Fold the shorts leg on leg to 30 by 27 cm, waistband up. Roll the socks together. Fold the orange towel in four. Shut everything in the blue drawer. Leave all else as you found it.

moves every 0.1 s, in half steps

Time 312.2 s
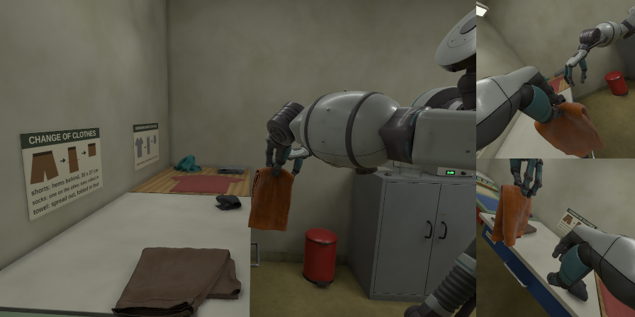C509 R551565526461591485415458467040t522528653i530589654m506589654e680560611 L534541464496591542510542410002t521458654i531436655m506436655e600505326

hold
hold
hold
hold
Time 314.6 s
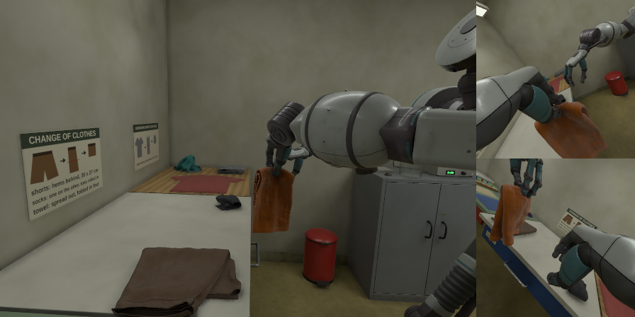C509 R551566526461591485415458467040t522528653i530589654m506589654e680560611 L534541464496591542510542410002t521458654i531436655m506436655e600505326

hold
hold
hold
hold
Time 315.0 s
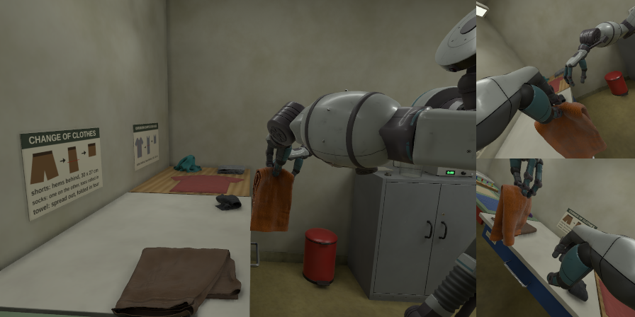C509 R551566526461591485415458467040t522528653i530589654m506589654e680560611 L534541464496591542510542410002t521458654i531436655m506436655e600505326

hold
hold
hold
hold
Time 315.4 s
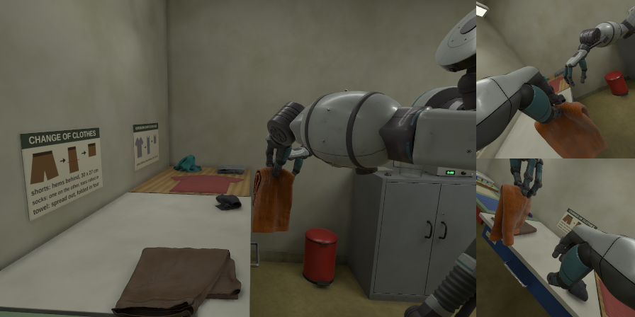C509 R551566526461591485415458467040t522528653i530589654m506589654e680560611 L534541464496591542510542410002t521458654i531436655m506436655e600505326

Rt504501501i500504501
Rt532517498i501519501m500512503
Rt558541484i504555491m500537505
Rt560564464i506573474m500578489
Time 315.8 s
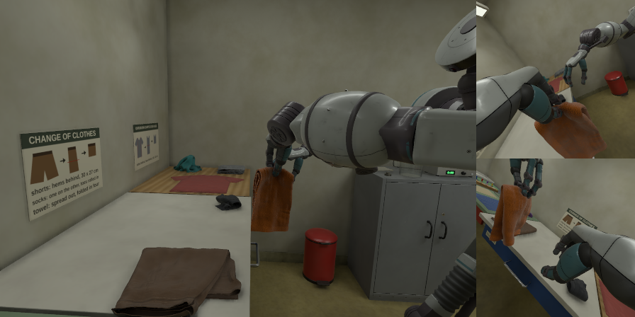C509 R551566526461591485415458467044t553543652i531611655m506603658e680560611 L534541464496591542510542410002t521458654i531436655m506436655e600505326

Rt530575448i506564466m500577478
Rt494565451i504533477m501558470
Rt484538470i502511490m501522484
Rt491513490i501502497m500511490
